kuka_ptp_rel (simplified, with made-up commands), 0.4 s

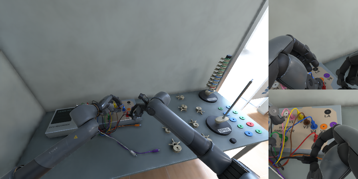R joints 32 27 -37 104 50 -71 66, 555 31 144, -35 61 -71, 92 9 -37, 1, tips 16 34 107, 25 57 108, 6 45 63, -13 42 57. L joints 11 47 -32 125 16 -43 72, 573 102 211, 29 -56 -78, -95 -7 -31, 23, tips 17 -27 123, 25 -66 124, 6 -66 124, -13 -40 66. Torso joints 619. Base. Camera 137 3 667, 79 2 -61, 3 -100 0

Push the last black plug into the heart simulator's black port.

R: PTP_REL {A1 0.23, A2 -0.22, A3 -0.12, A4 -0.54, A5 0.01, A6 0.15, A7 -0.12}
R: GRIP(0.2)
L: PTP_REL {A1 -8.88, A2 -4.22, A3 0.29, A4 3.33, A5 -7.77, A6 6.82, A7 2.74}
L: GRIP(23.2)
SET_torso({t1 0.8})
